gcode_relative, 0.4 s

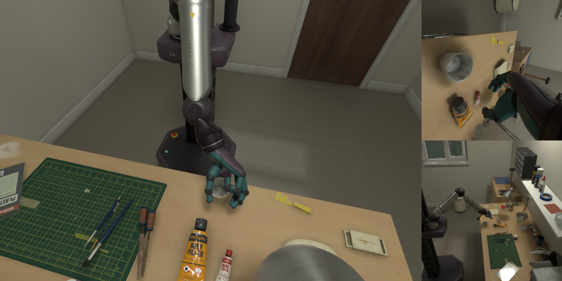R 654 270 113, 75 -4 -65, -20 94 -29, 47, tips 15 16 124, 23 78 125, 6 78 125, -10 40 66, -21 39 60. Camera 928 297 632, -66 -14 -73, -23 97 1

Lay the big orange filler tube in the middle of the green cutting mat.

G91 G1 X9.2 Y-32.6 Z-12.4 A9.2 B5.8 C-3.9 S46.6
